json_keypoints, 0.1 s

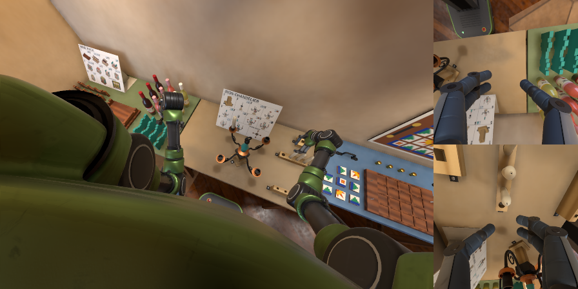R 627 -306 989, -11 16 -98, -97 -22 7, 36, tips 0 -27 145, 12 26 146, -12 26 146. L 404 402 1147, -1 -4 -100, 20 98 -4, 48, tips 0 33 146, 12 -32 147, -12 -32 146. Base. Camera 90 23 1828, 39 16 -91, 38 -92 0
{"right": {"points": [639.3, -324.9, 1106.3, 653.9, -299.4, 986.7, 599.4, -311.6, 990.5], "thumb": [0.0, -27.1, 145.4], "index": [11.5, 25.7, 146.5], "middle": [-11.5, 26.0, 146.5]}, "left": {"points": [405.7, 406.2, 1266.6, 410.9, 435.4, 1145.4, 397.0, 368.5, 1148.0], "thumb": [0.0, 33.3, 145.8], "index": [11.5, -31.9, 146.9], "middle": [-11.5, -32.4, 146.3]}, "base": [0.0, 0.0, 0.000]}

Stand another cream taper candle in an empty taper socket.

{"right": {"points": [639.2, -352.0, 1091.5, 654.7, -327.8, 971.7, 599.8, -338.6, 975.5], "thumb": [0.0, -26.7, 145.6], "index": [11.5, 25.8, 146.4], "middle": [-11.5, 25.7, 146.4]}, "left": {"points": [405.6, 405.9, 1266.6, 411.0, 435.4, 1145.5, 397.0, 368.1, 1148.0], "thumb": [0.0, 33.5, 145.3], "index": [11.5, -32.0, 146.9], "middle": [-11.5, -33.2, 146.2]}, "base": [-0.1, 0.0, 0.000]}
